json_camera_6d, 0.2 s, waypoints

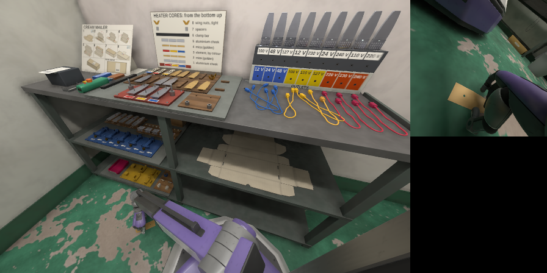R -399 601 958, -2 79 61, 23 60 -76, 19, tips 17 21 105, 17 75 105, 6 36 87, -9 32 78, -18 32 70. Base. Camera 1076, 0 -78 -62
{"arm": {"position": [-0.399, 0.601, 0.958], "rotation": [0.972, -0.127, 0.196, 0.233, 0.601, -0.764], "gripper": 0.019, "thumb": [0.017, 0.021, 0.105], "index": [0.017, 0.075, 0.105], "middle": [0.006, 0.036, 0.087], "ring": [-0.009, 0.032, 0.078], "little": [-0.018, 0.032, 0.070]}, "base": [0.000, 0.000, 0.000]}

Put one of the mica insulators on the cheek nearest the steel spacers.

{"arm": {"position": [-0.399, 0.597, 0.957], "rotation": [0.997, 0.000, 0.072, 0.055, 0.648, -0.760], "gripper": 0.020, "thumb": [0.017, 0.021, 0.105], "index": [0.016, 0.075, 0.105], "middle": [0.006, 0.036, 0.087], "ring": [-0.009, 0.032, 0.078], "little": [-0.018, 0.033, 0.071]}, "base": [0.000, 0.000, 0.000]}
